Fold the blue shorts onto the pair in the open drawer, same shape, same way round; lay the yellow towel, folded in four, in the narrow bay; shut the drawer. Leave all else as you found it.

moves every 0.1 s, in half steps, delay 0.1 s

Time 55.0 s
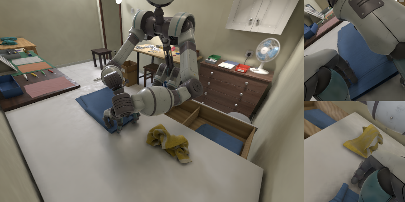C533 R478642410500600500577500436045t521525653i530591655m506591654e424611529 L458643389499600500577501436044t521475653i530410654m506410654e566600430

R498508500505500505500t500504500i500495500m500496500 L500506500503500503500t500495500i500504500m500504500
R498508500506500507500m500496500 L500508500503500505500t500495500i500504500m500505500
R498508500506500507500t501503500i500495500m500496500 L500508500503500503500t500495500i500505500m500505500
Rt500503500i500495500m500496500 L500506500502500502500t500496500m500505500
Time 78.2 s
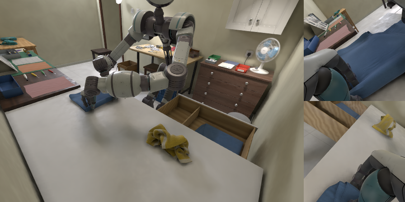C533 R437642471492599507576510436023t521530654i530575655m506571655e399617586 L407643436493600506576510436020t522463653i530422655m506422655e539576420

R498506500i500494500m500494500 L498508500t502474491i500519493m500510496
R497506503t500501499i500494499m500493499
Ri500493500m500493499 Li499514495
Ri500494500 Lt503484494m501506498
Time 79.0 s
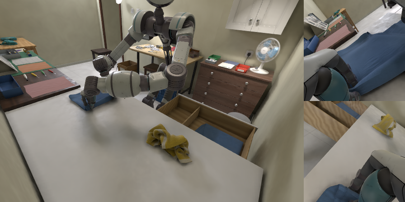C533 R437642471492599506576511436013t521530653i530563655m506563656e399617587 L407643436493600506576509436004t521453651i530428654m506428653e538576421

Rt503530491i499484492m501489494 Li499516494m500507497
Ri499485494 Lt503482493
Ri496486494 Lm500507497
Rt504527492i493489495
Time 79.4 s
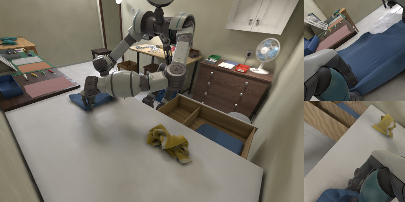C533 R437642471492599506576511436004t520536653i536557653m506562655e399616587 L407643436493600506577509436004t521453651i530429654m506428653e538576421

Rt504528492i494487494
Ri498485493
Ri499484493
Rt506528491
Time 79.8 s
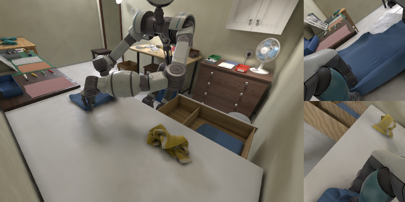C533 R437642471492599507576511436004t518536653i527559654m505562655e399616587 L407643436493600506576509436004t521453651i530429654m505428653e538576421

hold
Rt505529491
Ri494487494
R497494503500500498500 L498496500498500498500
R495478503499500496500i493488495 L496478501497500497500e494478493
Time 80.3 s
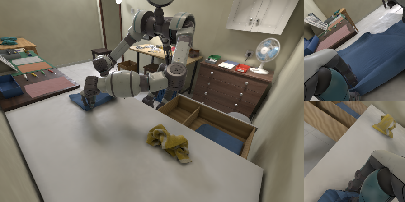C533 R437642471492599507576511436003t519536653i535557653m506562655e399616587 L407643436493600506576509436004t521453651i530429654m505428653e538576421

R493466504497500497500 L495464503497500497500e490468490
R495460505497500497500 L493456504497500497500t503481493m501507497
R497460505497500495500i499485493 L495456505497500497500
R497458503497500495500 L495454505497500497500
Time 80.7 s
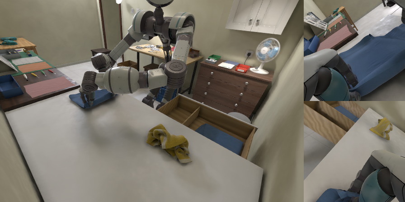C533 R436636472494600505576508436003t517536653i529558653m506562655e397615587 L406637437495600504577506436004t521453651i530429654m506428653e537571419

R493454506497500497500 L493452506497500497500
R488446511 L488444509
R484440512500500498500 L487438513500500498500e484464493
R486436511497500497500 L487436513500500498500e482462494
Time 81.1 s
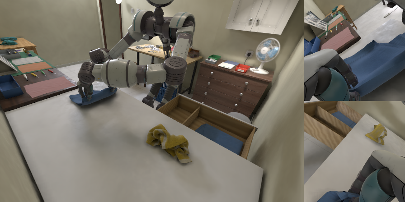C533 R434626473496600503576505435003t517536653i527557653m506562655e395612587 L404627438497600502577504436004t521453651i530429654m506428653e535566418

R486438511 L486436511e482462494
R487440513500500498500 L486440511500500498500
R486438511500500498500 L486438511
R484436512499500496500 L486436511500500498500
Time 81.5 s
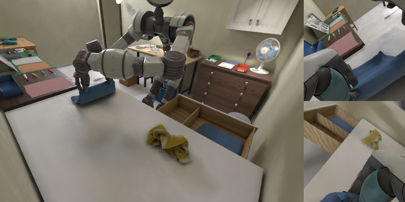C533 R432613475498600501576503435003t517536653i527557653m506562655e391608587 L402614440498600501577502436004t521453651i530429654m506428653e532558416

R486438511 L487438513498502498500
R486438511500500498500 L485438514
R490438510 L488438511500500498500e485464499
R493434506 L493434506e487458497
